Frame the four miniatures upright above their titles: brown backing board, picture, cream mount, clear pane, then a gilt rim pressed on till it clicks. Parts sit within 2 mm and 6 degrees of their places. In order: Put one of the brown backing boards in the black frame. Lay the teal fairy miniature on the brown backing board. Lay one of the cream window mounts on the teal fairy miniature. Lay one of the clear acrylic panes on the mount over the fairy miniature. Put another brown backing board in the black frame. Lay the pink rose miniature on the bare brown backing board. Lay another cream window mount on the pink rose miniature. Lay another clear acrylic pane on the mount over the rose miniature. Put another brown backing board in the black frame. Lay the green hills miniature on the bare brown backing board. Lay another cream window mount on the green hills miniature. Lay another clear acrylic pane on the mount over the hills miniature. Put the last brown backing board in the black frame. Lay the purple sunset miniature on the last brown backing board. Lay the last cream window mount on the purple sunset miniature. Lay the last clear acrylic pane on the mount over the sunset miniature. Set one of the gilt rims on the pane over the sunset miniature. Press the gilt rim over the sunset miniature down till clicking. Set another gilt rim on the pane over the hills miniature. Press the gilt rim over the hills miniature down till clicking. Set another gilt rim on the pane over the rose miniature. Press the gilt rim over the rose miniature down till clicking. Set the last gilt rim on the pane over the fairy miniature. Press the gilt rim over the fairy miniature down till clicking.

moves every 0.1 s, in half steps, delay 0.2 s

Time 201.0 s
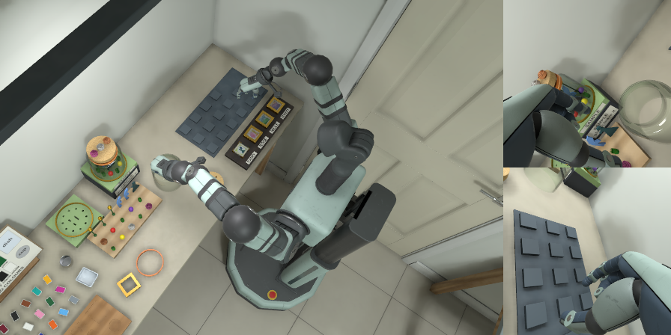C566 R544844473500600500401500490025t513513605i512565605m505537562r492534556e586748438 L471826376501600500576499435036t513496606i513430608m505463561r492467555e527740310

L468518399500504500500t499497498i499500497r500500501
L466520399500506500500t500494499i500504498e506506465
L466518399498506501500t500497499i500501497e515490502
L468514399499506502500t500506500i500492499e510492507
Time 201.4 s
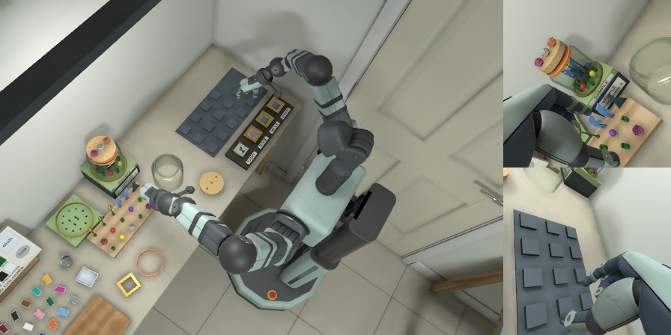C566 R544844473500600500401500490025t513513605i512565605m505537562r492534556e586748438 L464830354501600500573499432029t513490605i513433607m505463562r492466556e527744297

L470516398501506502500t500510500i500489500e497506490
L468518397500506500500t500510500i500490500e486514487
L468520397500504500500e476516497
L468520399500504500500e468518503
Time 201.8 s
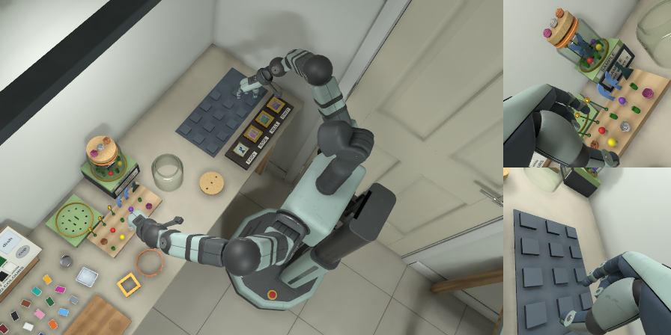C566 R544844473500600500401500490025t513513605i512565605m505537562r492534556e586748438 L457833333500600500570500428043t513499605i513422606m505463562r492466556e527744295

L468520399500506500500e461526503
L469520401500506500500e455536496
L469522403500506500500e453544489
L471530406500506500500e455554474
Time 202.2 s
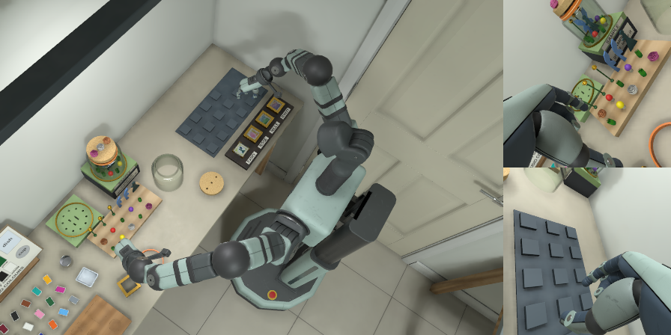C566 R544844473500600500401500490025t513513605i512565605m505537562r492534556e586748438 L449838311500600500567500426048t513502605i513419605m505463562r492466556e520749295

L477550421
L487576454501502502500
L496594485
L502594499
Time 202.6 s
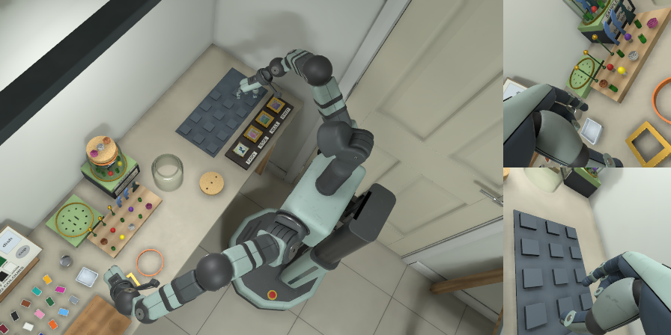C566 R544844472500600500401500490025t513513605i512565605m505537562r492534556e586748438 L444849295501600501565500424048t513502605i513419605m505463562r492466556e511761288

L503582503
L502556501
L504534499
hold
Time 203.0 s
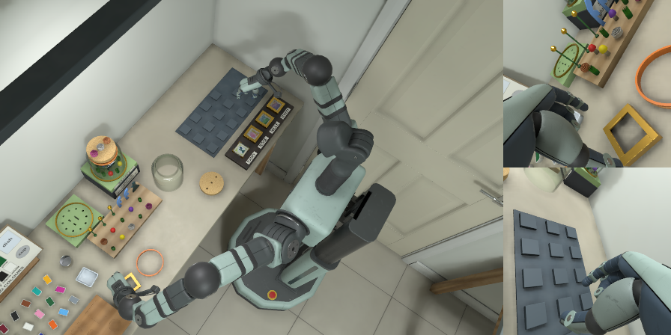C566 R544844473500600500400500490025t513513605i512565605m505537562r492534556e586748438 L443867295500600501564500424048t513502605i513419605m505463562r492466556e506772286

hold
L503496503
hold
hold
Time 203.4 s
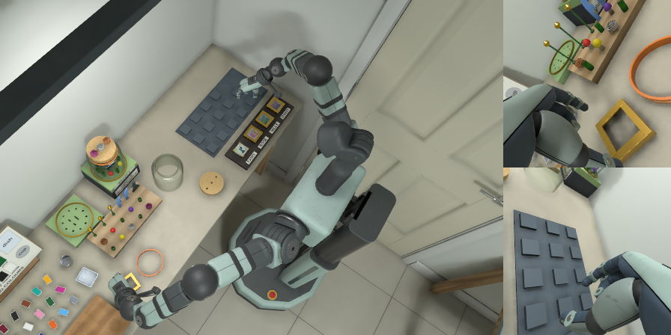C566 R544844473500600500401500490025t513513605i512565605m505537562r492534556e586748438 L444869295500600501565500424048t513502605i513419605m505463562r492466556e505773286

hold
hold
L504496501
hold
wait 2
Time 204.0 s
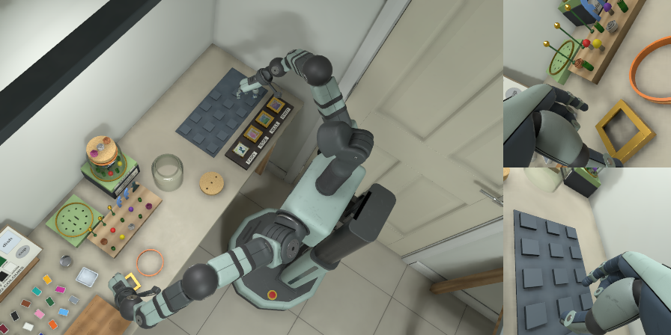C566 R544844473500600500401500490025t513513605i512565605m505537562r492534556e586748438 L444868295500600501565500424048t513502605i513419605m505463562r492466556e505773286

L505506503
L508518506498502501500
L511532509498504501500
L511540509
L508536506
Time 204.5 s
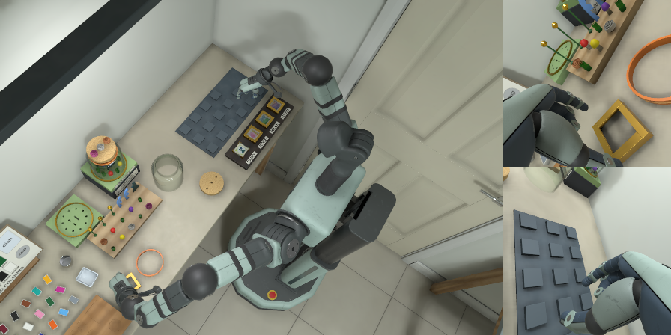C566 R544844473500600500401500490025t513513605i512565605m505537562r492534556e586748438 L445871296500600500564500423048t513502605i513419605m505463562r492466556e504775287

L505524503
L504510501
hold
hold
